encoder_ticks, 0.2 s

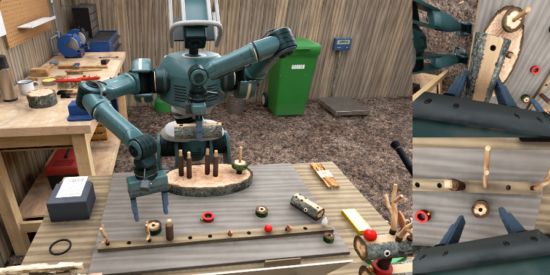R joints 99 29 -113 72 -80 68 -153, 595 -183 925, 14 4 -99, 25 -97 0, 76. L joints 129 11 -108 113 -56 70 -3, 313 -11 1048, 0 1 -100, 100 -3 0, 57. Torso joints 387. Base. Camera 1350 -120 1556, -88 12 -46, 13 99 1
3180,2375,766,2867,1137,2822,303,76,3517,2177,820,3333,1412,2844,2017,57,387,0,0,2048

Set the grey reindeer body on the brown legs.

3180,2376,766,2868,1137,2822,304,76,3513,2166,816,3331,1407,2830,2040,47,387,0,0,2048
